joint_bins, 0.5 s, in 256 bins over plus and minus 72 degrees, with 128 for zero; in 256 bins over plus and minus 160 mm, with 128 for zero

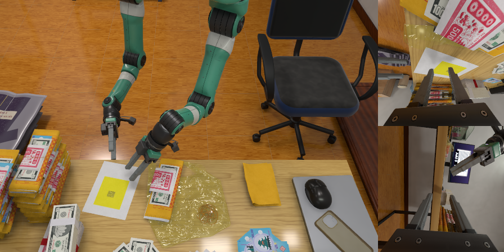R joints -9 -1 79 -71 32 157, 439 -7 -1, 78 63 0, 0 0 100, 44. L joints 2 26 100 -157 94 149, 492 122 44, 49 -37 -79, 60 80 0, 38. Torso joints 137. Base. Camera 928 571 998, -57 -31 -76, -50 87 2

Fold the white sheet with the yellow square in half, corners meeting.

127 131 124 130 127 126 142 128 125 123 128 120 125 120 128 128 128 128
